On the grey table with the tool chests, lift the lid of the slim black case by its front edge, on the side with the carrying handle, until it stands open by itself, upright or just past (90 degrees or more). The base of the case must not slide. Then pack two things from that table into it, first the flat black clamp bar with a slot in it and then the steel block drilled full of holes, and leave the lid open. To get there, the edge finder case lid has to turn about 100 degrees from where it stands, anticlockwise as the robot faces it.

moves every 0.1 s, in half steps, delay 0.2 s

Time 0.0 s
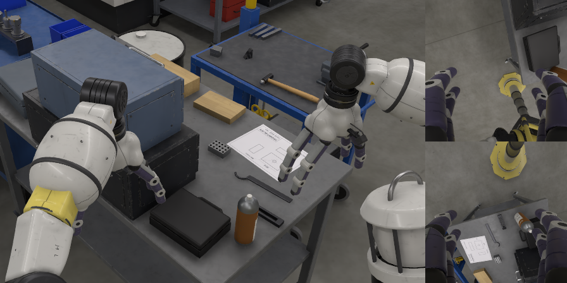C539 R591738515500600500414500449202t529383735i529616735m471616735r471384735e700687482 L449742478500600500586500551202t529617735i529383734m471383734r471617734e434690365

hold
R500496500 L500496500
R500486500e500492504 L500486500e502486499
R500474500e501482508 L500474500e503470497
R502460499e501470508 L502460499e503458497
R501452497e498466505 L501452497e504454498
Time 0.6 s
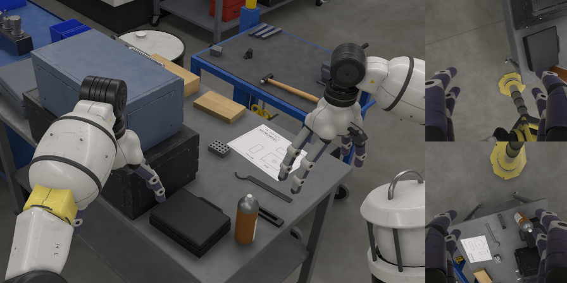C539 R591736515500600500414500449202t529383735i529616735m471616735r471384735e700686482 L449740478500600500586500551202t529617735i529383734m471383734r471617734e435689365

R500450500e495464504 L500450500e506452499
R498454501e495464504 L498454501e504454500
R498458501e497462503 L498458501e502456499
R500460500e499462503 L500460500e502456499
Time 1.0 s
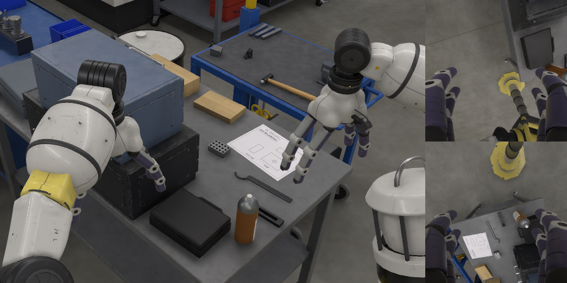C539 R592725515500600500414500449202t529383735i529616735m471616735r471384735e699679483 L450730477500600500586500551202t529617735i529383734m471383734r471617734e436680365

R500458500e499462503 L500458500e502458499
R501462502e500464504 L500462500e500460500
R500462500e500464504 L500462500e499460498
R500460500e500462504 L500460500e500458500
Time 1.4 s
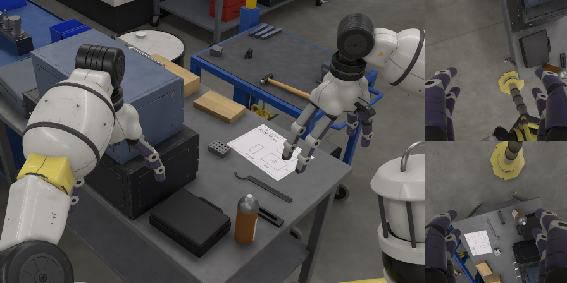C539 R591716515500600500414500449202t529383735i529616735m471616735r471384735e699671484 L449721478500600500586500551202t529617735i529383734m471383734r471617734e436670365

R500456500e500462504 L500456500e502456499
R500458500e500462504 L500456500e502456499
R500462500e500462504 L500460500e502458499
R500462500e500464504 L500462500e500458500
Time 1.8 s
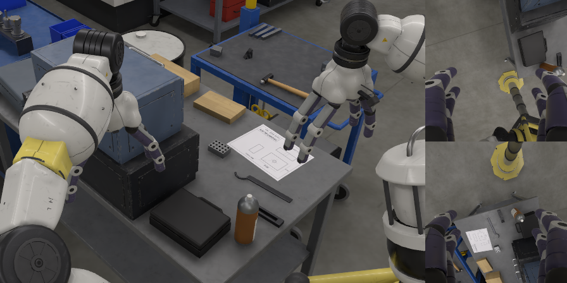C539 R591707515500600500414500449202t529383735i529616735m471616735r471384735e699663485 L449712477500600500586500551202t529617735i529383734m471383734r471617734e436661365

R500460500e501464506 L500462500e499458498
R500468500e503466507 L500468500e497460497
R500482500e503480507 L500482500e497474499
Re501496506
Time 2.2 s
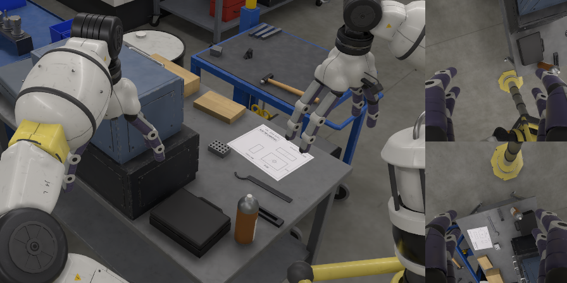C539 R591699515500600500414500449202t529383735i529616735m471616735r471384735e699655486 L449704477500600500586500551202t529617735i529383734m471383734r471617734e436652365

hold
hold
hold
hold
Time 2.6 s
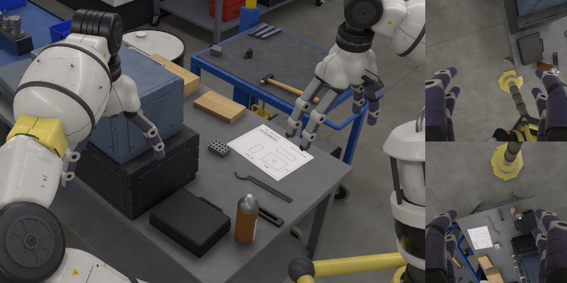C539 R591698515500600500414500449202t529383735i529616735m471616735r471384735e699653487 L449703478500600500586500551202t529617735i529383734m471383734r471617734e436649364

R500500500
hold
L499500498
L497500497
L495500493502498499500
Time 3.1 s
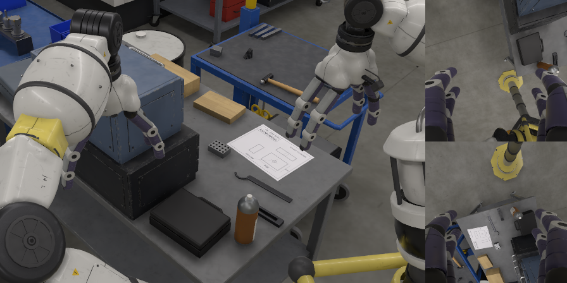C539 R591698515500600500414500449202t529383735i529616735m471616735r471384735e699653487 L449703478500600500586500551202t529617735i529383734m471383734r471617734e436649364

L492500492
L492498491501498497500
L490498491
L489500490501496497500e499502487
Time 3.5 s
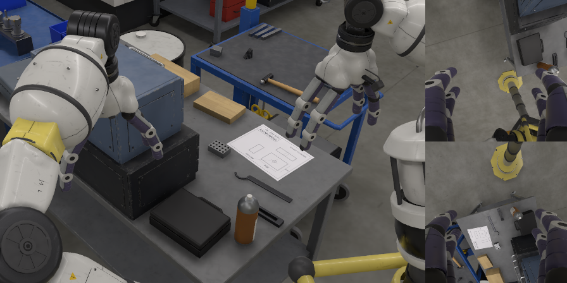C539 R591698515500600500414500449202t529383735i529616735m471616735r471384735e699653487 L448703476500600501585499552202t529617735i529383734m471383734r471617734e435650363

L488502488e499502483
L487500484502496499500e496504482
L485500485501496497500e494508481
L484502483501496497500e494510481
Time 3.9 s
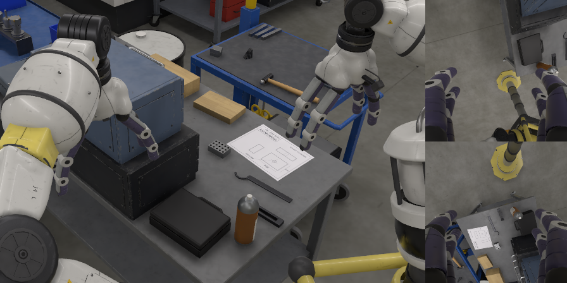C539 R591698515500600500414500449202t529383735i529616735m471616735r471384735e699653487 L446703474502600502584497554202t529617735i529383734m471383734r471617734e434651360

L484504483501496497500e493512479
L483504481503496497500e492512477
L482504479503496497500e491512475
L481504478503496497500e489514474
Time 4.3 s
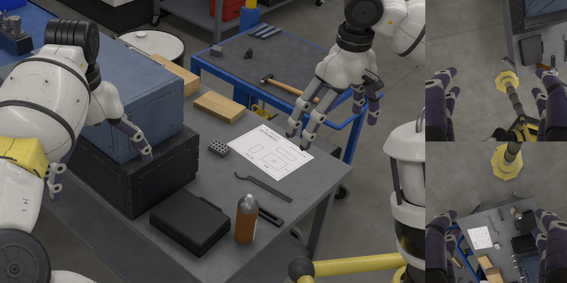C539 R591698515500600500414500449202t529383735i529616735m471616735r471384735e699653487 L442703470505600504582494557202t529617735i529383734m471383734r471617734e432653355

L479506476500494496500e489516474
L479506476502494495500e490518476
L479508476502496495500e489520474
L481508476502496495500e489520474
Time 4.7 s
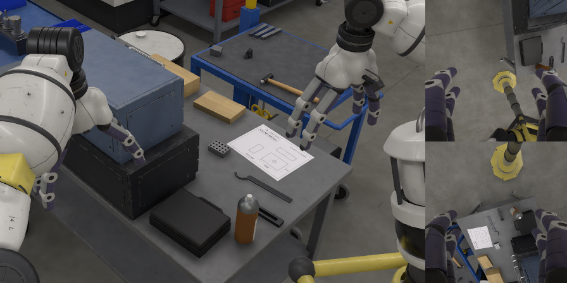C539 R591698515500600500414500449202t529383735i529616735m471616735r471384735e699652487 L438704466508599506580490560202t529617735i529383734m471383734r471617734e430657349

L481510476502494495500e489520474
L481512476502494495500e489522474
L481514476501496493500e489524474
L483516475501496493500e487526475
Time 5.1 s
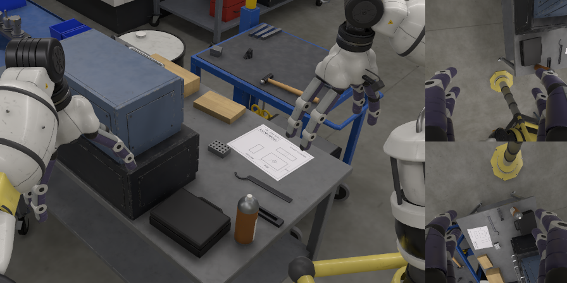C539 R591698515500600500414500449202t529383735i529616735m471616735r471384735e699653487 L434706461512599509577485562202t529617735i529383734m471383734r471617734e427662343

L483516477501496493500e486530473
L486518478501496493500e487530475
L486520478501496493500e487532475
L486520478503496492500e485534476
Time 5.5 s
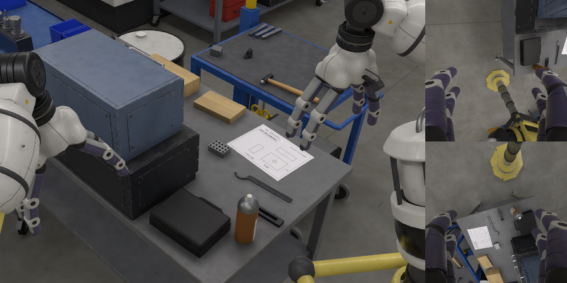C539 R591698515500600500414500449202t529383735i529616735m471616735r471384735e699653487 L431709456518598512574479564202t529617735i529383734m471383734r471617734e423669337

L487522480502496490500e486534478
L489524481500498491500
L491526484500498491500
L494526487502498490500
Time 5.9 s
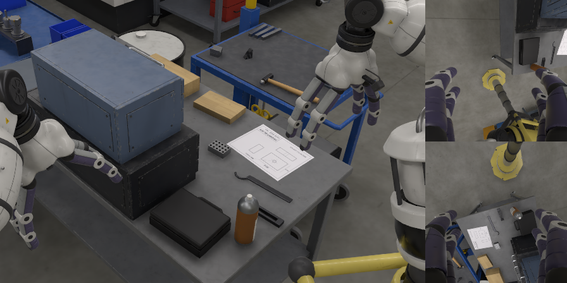C539 R591698515500600500414500449202t529383735i529616735m471616735r471384735e699653487 L428714451524596515570472566202t529617735i529383734m471383734r471617734e420677331

L496526486502498490500
L497528488500500491500
L500528491500500491500
L504530494502500488500
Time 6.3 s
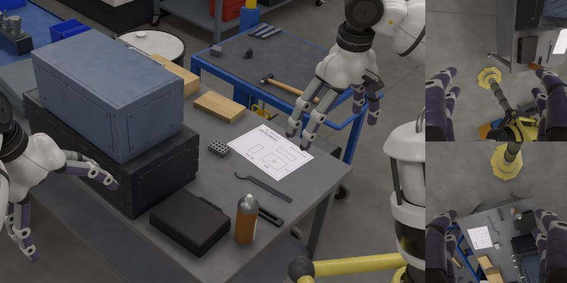C539 R591698515500600500414500449202t529383735i529616735m471616735r471384735e699653487 L427720448531593518567465566202t529617735i529383734m471383734r471617734e416687327

L505528496502502488500e483546496
L506528498502502488500e481548502
L509530500500502491500e482548504
L512528503500504491500e482546508
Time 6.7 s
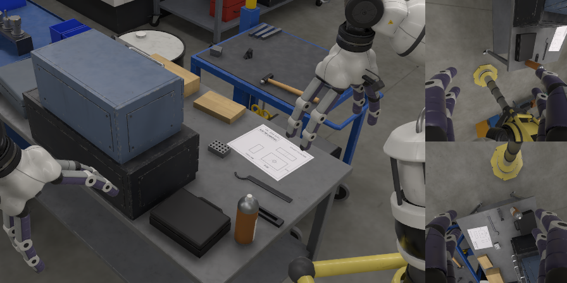C539 R591698515500600500414500449202t529383735i529616735m471616735r471384735e699653487 L428726447539590520564458565202t529617735i529383734m471383734r471617734e413697325

L518528505500506491500e482546510
L518528507502506490500e483546512
L522526510502506490500e482552514
L524524511500506489500e481552521
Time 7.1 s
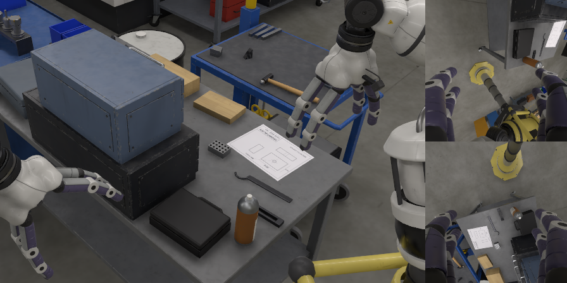C539 R591698515500600500414500449202t529383735i529616735m471616735r471384735e699652487 L431732448545587520562453563202t529617735i529383734m471383734r471617734e409707325

L526524515500506491500e483546525
L527522517500506491500e483546527
L531518517500508491500e484544529
L530518518501508493500e486536532
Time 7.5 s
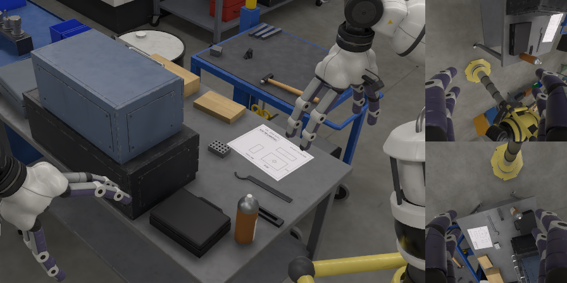C539 R591698515500600500414500449202t529383735i529616735m471616735r471384735e699653487 L437737451552583519561448559202t529617735i529383734m471383734r471617734e406717328

L530516520501508493500e487534534
L530514520501508493500e487532536
L528512520501508493500e488532533
L525512522501506493500e490526533
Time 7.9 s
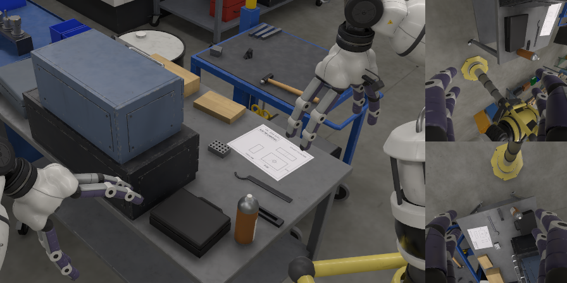C539 R591698515500600500414500449202t529383735i529616735m471616735r471384735e699653487 L444740455558580517561444555202t529617735i529383734m471383734r471617734e403725334

L523510523500506496500e491522530
L521510524500506496500e491520530
L521508524500504496500e493516529
L519508522500504496500e494514527
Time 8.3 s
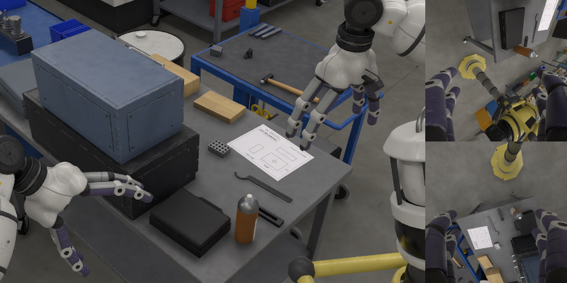C539 R591698515500600500414500449202t529383735i529616735m471616735r471384735e699653487 L450743459562577515562441552202t529617735i529383734m471383734r471617734e401731341

L517506523e494510527
L516506526501502497500e495508524
L516504526501502497500
L516504526501504497500
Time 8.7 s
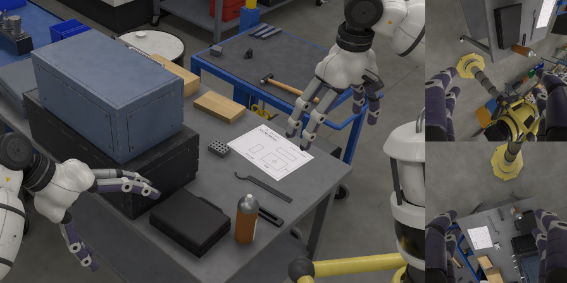C539 R591698515500600500414500449202t529383735i529616735m471616735r471384735e699653487 L454744464564576513562440551202t529617735i529383734m471383734r471617734e400734348

L515502524501504497500
L517502523e498500525
Re502496499 L517502523500502500500e498494520
L517500523e500494524
